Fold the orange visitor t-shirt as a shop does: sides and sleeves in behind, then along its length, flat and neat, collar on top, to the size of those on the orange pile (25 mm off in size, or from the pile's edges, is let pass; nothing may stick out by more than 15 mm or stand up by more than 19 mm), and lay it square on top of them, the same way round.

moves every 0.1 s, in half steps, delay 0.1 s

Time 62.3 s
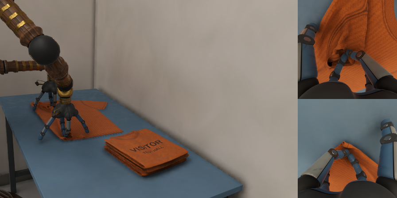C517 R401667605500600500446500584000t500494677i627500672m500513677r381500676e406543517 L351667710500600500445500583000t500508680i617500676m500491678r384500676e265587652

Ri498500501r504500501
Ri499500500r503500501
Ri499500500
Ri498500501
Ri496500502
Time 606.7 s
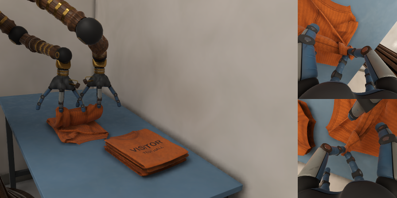C517 R438635643502600491478509597000t500479677i615500677m501497677r384500677e439525552 L393634615497599491522492403000t500516677i615500677m500496679r385500677e311551683

hold
R496496500
L496498500
R496498500
L496498500
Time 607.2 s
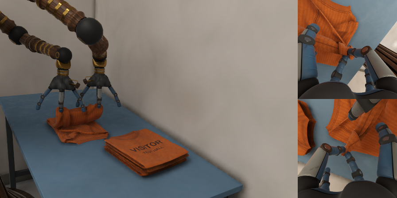C517 R438635643502600491478509597000t500479677i615500677m501497677r384500677e439525552 L393634615497599491522492403000t500516677i615500677m500496679r385500677e311551683

hold
hold
hold
R505512487504500501500 L505512487503500499500
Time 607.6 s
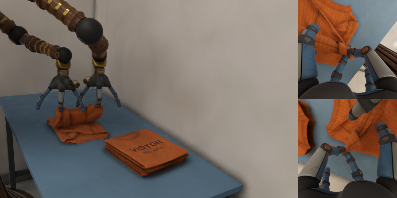C517 R438635643502600491478509597000t500479677i615500677m501497677r384500677e439526552 L393634615497599491522492403000t500516677i615500677m500496679r385500677e311551683

R512524475506500502500 L512526475505500498500
R514528469506500500500 L513532471505500498500
R511530470506500500500 L513530473505500498500
R509530476506500500500 L511528476505500498500
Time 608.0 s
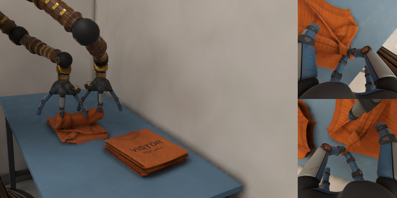C517 R441640638501600495478505597000t500479677i615500677m501497677r384500677e437526547 L396640611497600494522494403000t500516677i615500677m500496679r385500677e314550677

R510528478506500500500 L510528480507500498500
R510528478 L509530482507500498500
R508528479506500500500 L510528480505500498500e521490461
R508528479508500501500 L510528480506500496500e521490461
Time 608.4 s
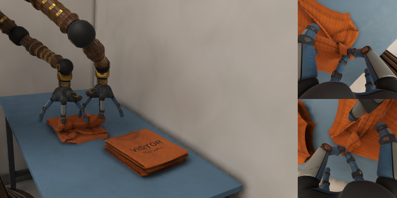C517 R443647633500600499477501597000t500479677i615500677m501497677r384500677e434528543 L399647606497600499522499402000t500516677i615500677m500496679r385500677e318550668

R508528479506500500500 L507528481508500497500
R509528482506502500500e492504493 L507528481507500498500
R508528486506500500500e504492500 L508528484507500498500
R506526485506500502500e515482506 L505526487505500498500
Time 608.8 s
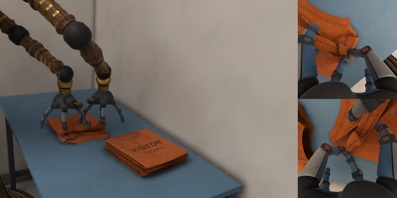C517 R446655629499600505478495597000t500479677i615500677m501498677r384500677e431528539 L402655602498600505522505403000t500516677i615500677m500496679r385500677e323547655

R504524489506500502500e507490503 L504524489505500498500
R504522491504500500500e496504499 L504522491504500500500
R501518492504500500500 L499518491504500500500
R500508494 L498510495
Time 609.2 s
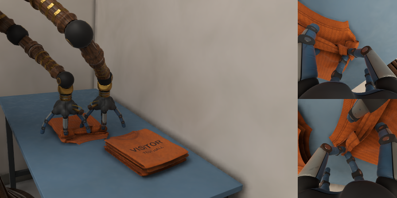C517 R447660627498600508478492597000t500479677i615500677m501498677r384500677e432528540 L403660600498600508522508403000t500516677i615500677m500496679r385500677e325546648

hold
R496498500
hold
hold
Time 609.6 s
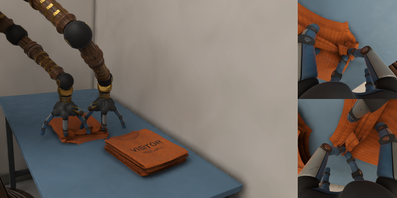C517 R447661627498600509478491597000t500479677i615500677m501498677r384500677e431528539 L403661600498600508522509403000t500516677i615500677m500496679r385500677e325546646

hold
hold
hold
hold
R498498499
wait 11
R497498501496500499500t500524484i501500499m499466470r499500499 L495498502496502499500t500475483i501500500m500540466r499500500
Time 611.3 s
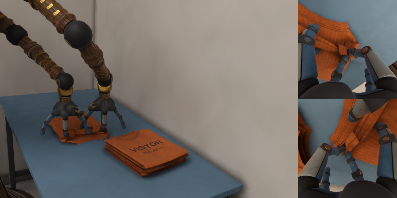C517 R447661627498600509478491597000t500479677i615500677m501498677r384500677e431528539 L403661600498600508522509403000t500516677i615500677m500496680r385500677e325546646

R497496503493502497500t500515491i511500494m499484485r490500495 L494498504492502499500t500486490i511500495m500522480r489500495
R496496505490502498500t500501498i517500491m499513499r483500491 L493498506490500498500t500503498i517500491m501493495r480500489
R494496504488500498500t500493502i522500486m499529504r478500487 L494496504490500498500t500513502i524500484m501472503r478500487
R494496504489500496500t500489504i519500487m499531503r483500488 L494496504490500498500t500515504i521500485m500475501r482500487
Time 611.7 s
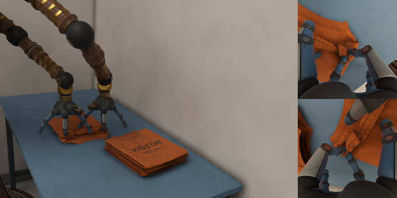C517 R447661627499600503478497598004t500481675i629500670m500504675r371500671e433529542 L402661601499600503521503402005t500517675i629500671m500492676r370500670e323548651

R495496502491500496500i514500489r489500491 L494496504491500496500t500511503m500481502r488500490
R497498503490500498500t500497501m500509501 L494498504491500496500t500503501m500495500
R497498503490500498500 L495498502490500498500
Rt500501500i504500496m500499500 Lt500499500m500501500
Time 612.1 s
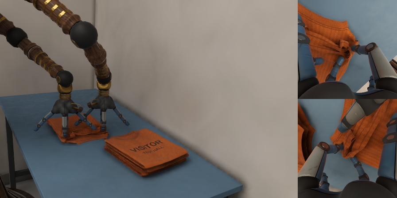C517 R447661628501600495478505598040t500470679i643500661m500530679r361500664e435529547 L402661601501600495521495402041t500530679i646500657m500470679r355500658e320551657

Ri503500497 L497498501498500499500
hold
hold
Ri503500497
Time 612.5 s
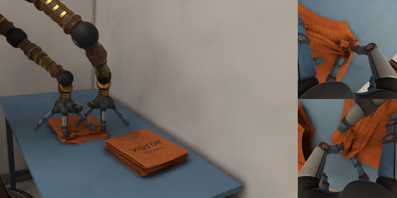C517 R447661628501600493478507597039t500471679i641500662m500529679r361500664e436529549 L402661601501600493521493403039t500529679i646500657m500471679r354500657e319551659

hold
Ri503500497
Ri503500497
R496498500498500499500i503500497 L496498499498500499500
R496498500491500495500i503500497 L498498499490500498500
R496498499485500490500 L499500502482500495500
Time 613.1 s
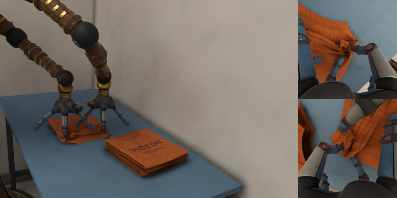C517 R446661628502600492478508597039t500471679i638500664m500529679r361500664e436530551 L402661601502600492521491403039t500529679i646500657m500471679r354500657e318552660

R496500499483498489500i505500496 L497502501481498495500
R496500499482498491500 L499502497482498495500
R498500495486500492500i506500495 L500502496488500498500
R501500492491500495500i505500496 L502500494492500499500
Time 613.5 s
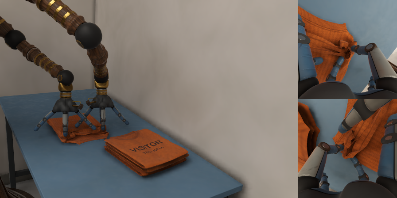C517 R446661628509597480479522595039t500471679i641500662m500529679r361500664e439531558 L402661601505598479521478405039t500529679i646500657m500471679r354500657e314555664

R502500488i504500496 L504498491494500498500
R502498488496500499500 L504500489496500499500
R505498487497500497500i502500498 L505500487496500499500
R506498485497498497500 L506498485
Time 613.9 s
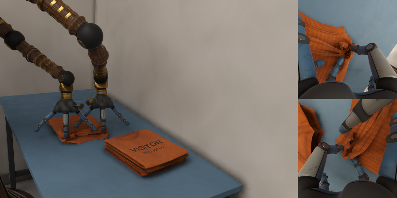C517 R447661625511596476479526594039t500471679i645500659m500529679r361500664e439531559 L404662599505597475521474406039t500529679i646500657m500471679r354500657e314555663

R507498481 L506498483498500499500
R508498479498500499500 L509498482496500499500
R509500478498500499500 L510498480
R508500479498500499500 L507498481
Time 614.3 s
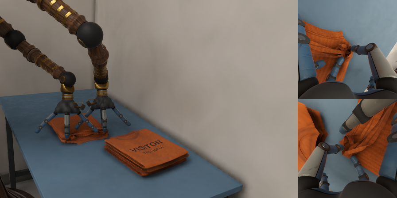C517 R450661621512596474479528594039t500471679i646500658m500529679r361500664e439529557 L406662595506596472521472406039t500529679i646500657m500471679r354500657e317554658

R507498481498500499500 L506498483
R509498482m500499500 L506500483498498499500m500501500
R508498484499500497500 L506498485
R505498487 L505498487499500497500
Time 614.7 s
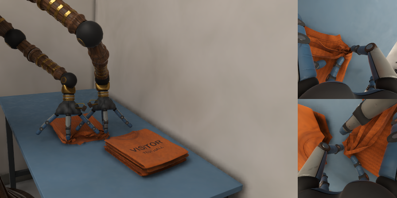C517 R452661617513596473479529593039t500471679i646500658m500529679r361500664e439528555 L408662591506596472522471407039t500529679i646500657m500471679r354500657e319553655

R502498490 L504498489
R504496491 L501496492
R503492493502500501500 L500490494502500501500
R500486494503500503500 L498486493504500501500e516484491
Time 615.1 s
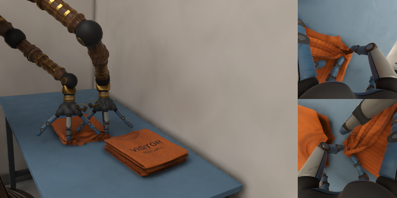C517 R454661615514595473479529593038t500471679i646500658m500529679r361500664e439528554 L410662589507596471521471407038t500529679i646500657m500472679r354500657e320552652

R501480492505500504500 L498480493506500500500
R502474494507502505500 L500474496508500501500
R500470496509502505500 L500470496508500501500
R500472496509500505500 L497472497510500502500
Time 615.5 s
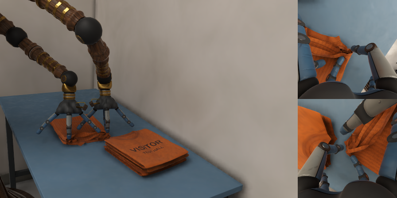C517 R454658614511597477479525594038t500471679i646500658m500529679r361500664e439524549 L411658588506597475522475406038t500529679i646500657m500472679r354500657e322549653

R499482497 L495482496
hold
hold
hold
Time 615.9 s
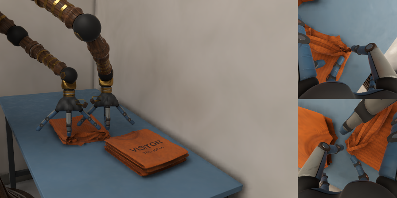C517 R454654613508598480478521595038t500471679i646500658m500529679r361500664e438521545 L411654587505598480522479405038t500529679i646500657m500472679r354500657e323548653

R511490511500496500500t500506500m500495500r493500494 L478490496504514501500
R524482522499490502500 L459482491506526502500
R529480526499490504500t500506500m500494500 L453482493508528501500
R526482527499490504500t500504498m500495498 L454484502508526501500
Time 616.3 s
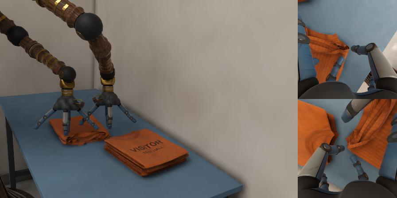C517 R458652617508598480473521594029t500476679i646500658m500525679r357500660e441519549 L405652586502598482510482402038t500529679i646500657m500472679r354500657e322549656

R519486522499490502500t500511494i495500504m500484492r501500500 L457486507508522501500e498498521
R516486519500492500500t500503499i500500501m500496499r498500498 L459490512508520501500e498496521
R511488515500494500500t500506498i496500503m500492496r501500500 L466494521508516501500e497498520
R505492510500494500500t500508496i493500506m500489493r502500502 L472496530506510502500
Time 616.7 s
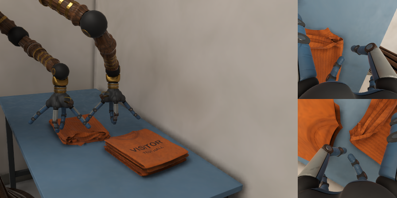C517 R463649621508598480467521592010t500484676i643500660m500514675r359500662e444518553 L397650588500599488494488401038t500529679i646500657m500472679r354500657e320550661

R501494509500494500500t500495502i503500498m500506503r497500497 L468498539506508502500
R501494509500494500500r492500493 L466498549508506501500
R499496508498496499500r493500494 L462500560509506499500
R497496507498496499500e508496518 L461498564509504499500e474506550
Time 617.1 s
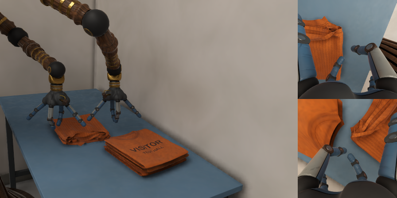C517 R464648624508598480463521590015t500482677i644500659m500516676r357500661e445517555 L391649597499600493488493401038t500529679i646500657m500472679r354500657e316552670

R496496509498496499500 L460498566508504501500e474502550
R497496507499496497500 L462500565e472504545
R495498507 L467500558504502501500e474504539
R493496506498498499500 L474500550504502501500e479502533
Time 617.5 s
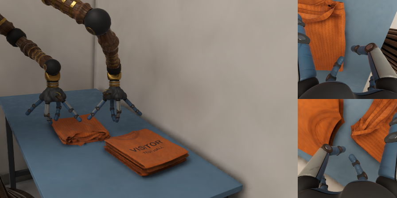C517 R464648626510597479460523589022t500479678i646500658m500520678r354500657e446516558 L383649612500600498484498401038t500529679i646500657m500472679r354500657e307554683

R492498505 L485500546504498501500e486500525
R489498507498502499500 L496500545502494501500e490496520
R485500507498504499500 L509502548502490501500
R483500506498504499500 L521504553502486501500
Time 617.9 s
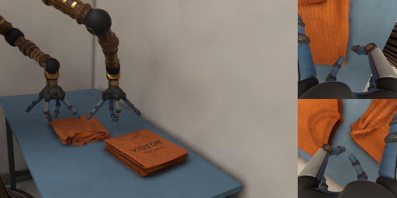C517 R463648627510597478460524588022t500479678i646500658m500520678r354500657e447516560 L379649623500600499486499401038t500529679i646500657m500472679r354500657e302555690

R480502503498506499500 L530506556499482502500
R478500502498508499500 L536508557500480500500e512490502
R475502503498508499500 L539510555501480498500e517486500
R475502503498508499500 L538508551501480498500e519488494
